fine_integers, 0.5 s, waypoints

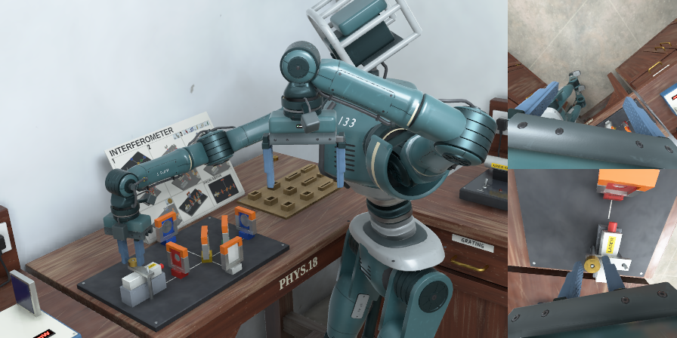R 614 -152 959, 0 0 -100, -74 67 0, 33. L 360 378 1329, 0 1 -100, 89 -46 0, 110. Base. Camera 794 1427 1824, -29 -88 -38, -94 33 -7
61442,-15197,95921,-12683,28714,3,3340,36028,37798,132895,-26818,-16237,-124,11000,0,0,0

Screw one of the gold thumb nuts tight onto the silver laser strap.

61403,-15228,95951,-26222,17260,21,3340,36022,37801,132905,-26807,-16202,-176,11000,9,-9,0
